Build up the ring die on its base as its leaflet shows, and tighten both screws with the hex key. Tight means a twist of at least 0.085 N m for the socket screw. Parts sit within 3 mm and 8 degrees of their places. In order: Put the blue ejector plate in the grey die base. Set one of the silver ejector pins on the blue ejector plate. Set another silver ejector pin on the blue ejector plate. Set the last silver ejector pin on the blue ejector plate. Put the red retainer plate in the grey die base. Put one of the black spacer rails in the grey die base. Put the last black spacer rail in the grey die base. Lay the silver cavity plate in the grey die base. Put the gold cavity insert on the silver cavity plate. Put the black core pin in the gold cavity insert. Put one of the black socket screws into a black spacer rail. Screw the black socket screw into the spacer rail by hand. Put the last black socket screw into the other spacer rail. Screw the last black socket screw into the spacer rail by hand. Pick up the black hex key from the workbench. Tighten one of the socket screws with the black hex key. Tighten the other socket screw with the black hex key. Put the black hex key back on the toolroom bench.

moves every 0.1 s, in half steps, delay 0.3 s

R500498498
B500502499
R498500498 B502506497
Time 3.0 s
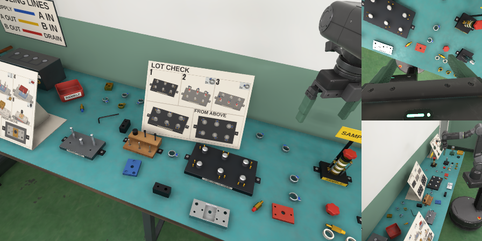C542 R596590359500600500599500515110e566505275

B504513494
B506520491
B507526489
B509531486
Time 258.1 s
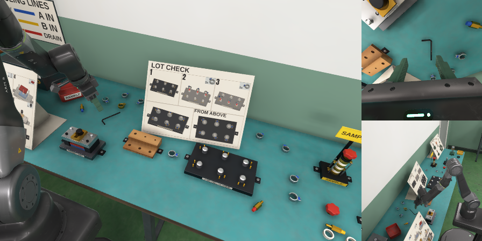C542 R425646430516598514436500577059e406518367

R500490491
hold
hold
R501500497
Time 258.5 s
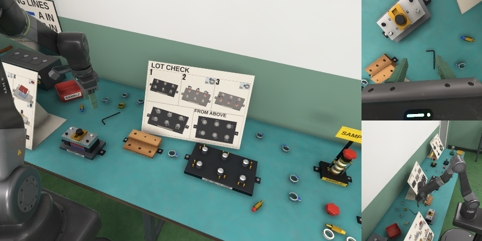C542 R423639424500600501436499577059e410514360

hold
hold
hold
hold
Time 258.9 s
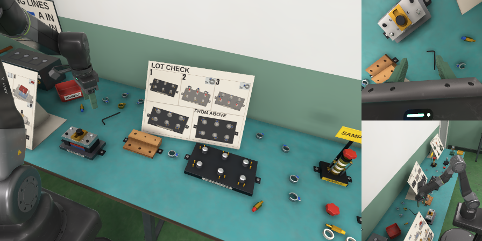C542 R423639424500600500436500577059e411514360

hold
hold
hold
hold
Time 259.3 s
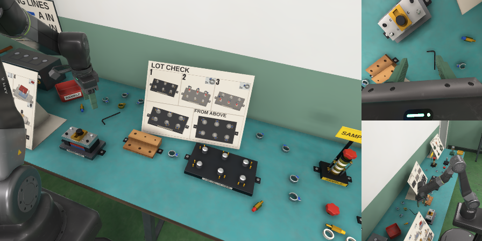C542 R423639424500600500436500577059e411514360

done
